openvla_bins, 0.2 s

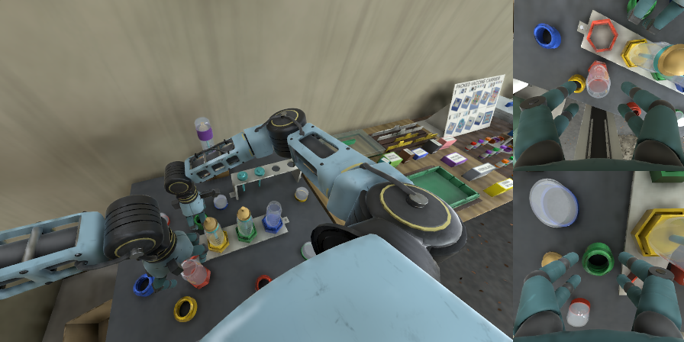R -205 163 616, 0 65 76, 33 71 -62, 53, tips 19 -35 131, 19 35 131, -19 35 131, -19 -35 131. L -174 223 411, 0 65 76, 74 -50 44, 60, tips 19 38 131, 19 -38 131, -19 -38 131, -19 38 131. Base. Camera 629, 0 -65 -76

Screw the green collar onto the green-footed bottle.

128 136 137 128 128 128 108 128 128 128 128 127 127 128 127 127 128 129 128 128 128 128 128 128 128 138 128 128 128 128 128 128 128 128 128 128 128 128 128 128 128
